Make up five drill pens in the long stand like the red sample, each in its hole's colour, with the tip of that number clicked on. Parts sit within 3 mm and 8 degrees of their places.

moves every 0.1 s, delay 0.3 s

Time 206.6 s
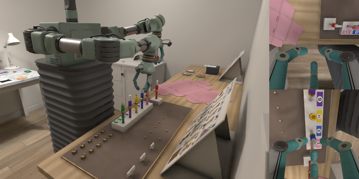C521 R509578465485599497455495589035t500474646i522513646m479512646e471520414 L532553523500600500495500400035t500526647i522487646m478487646e520500592

R498482499
R499478488500498499500
R500482469500494498500
R501493449501491498500
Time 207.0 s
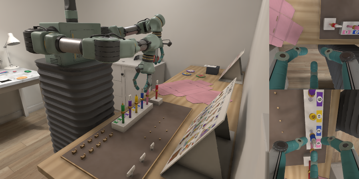C521 R509575465485599497455495589036t500474646i522513646m478513647e471518414 L532553523500600500495500400035t500526647i522487646m478487646e520500592

R502501437502489497500
R502507432502488497500
R502510432501488497500
R502513433501488497500
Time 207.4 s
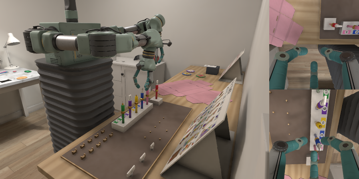C521 R510573452487599497447496585036t500474646i522513646m478513647e467514404 L532553523500600500495500400035t500526647i522487646m478487646e520500592

R502515434501488497500
R502518434501488497500
R501520434501488497500
R502523435501488496500
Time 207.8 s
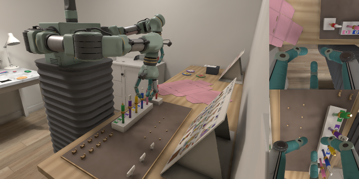C521 R512577428491600498435496576036t500474646i522513646m478513647e458514391 L532553523500600500495500400035t500526647i522487646m478487646e520500593

R502525436501488496500
R502529441501488496500
R501532447501489497500
R500533459501491497500
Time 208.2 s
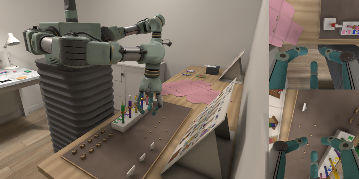C521 R513585406496600499425497566036t500474646i522513646m478513647e450518382 L532553523500600500495500400035t500526647i522487646m478487646e520500593

R499531473500493498500
R499523485500495498500
R499513494
hold
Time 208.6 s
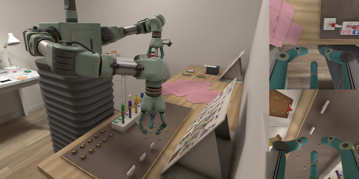C521 R514598389499600500417499556036t500474646i522513646m478513647e446525380 L532553523500600500495500400035t500526647i522487646m478487646e520500593

hold
hold
R498509500t500504500i497498500m504498500
R498518499500502500500t500505500i496497500m505497500
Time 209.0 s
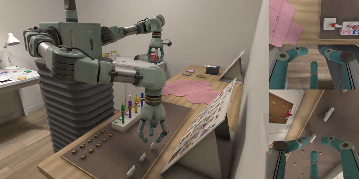C521 R514600388500600500416500554036t500474646i522513646m478513647e446527380 L532553523500600500495500400035t500526647i522487646m478487646e520500593

R498523499
R498519500500502499500t500505500i496497500m505497500e501518505
R499511500t500505500i496498500m505497500
R498506500t500505500i496498500m505497500
Rt500505500i496498500m505497500
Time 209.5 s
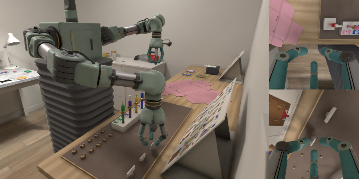C521 R514606388499600500417499556027t500479646i519511646m482510647e446531381 L532553523500600500495500400035t500526647i522487646m478487646e520500593

Rt500505500i496497500m505497500
Rt500505500i496497500m505497500
Rt500505500i496497500m505497499
Rt500501500i499499500m502499499
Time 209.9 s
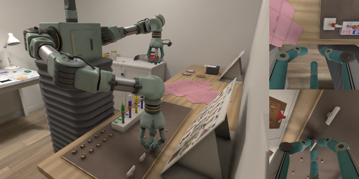C521 R514609388500600500417500556015t500485647i514509647m487507647e445533381 L532553523500600500495500400035t500526647i522487646m478487646e520500593

Rt500508495i490494494m511493493
Rt500516490i480488486m520488485
R499497500t500521486i476485481m524484480
R498488501i482487485m519485483
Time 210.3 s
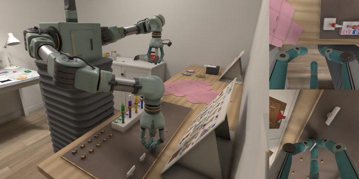C521 R514609388500600500417500556010t500487647i512507647m491506647e445533381 L532553523500600500495500400035t500526647i522487646m478487646e520500593

R498476503t500520489i480487485m521485483
R498463513
R499456525499500499500t500519489
R500455540
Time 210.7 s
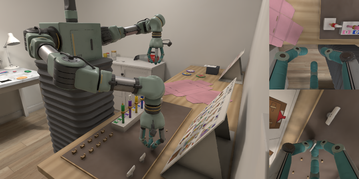C521 R514607388500600500417500556002t500489645i506505644m495505644e445531380 L532553523500600500495500400035t500526647i522487646m478487646e520500593

R500459551499499499500
R500464559
R500468562500499499500
R500472563
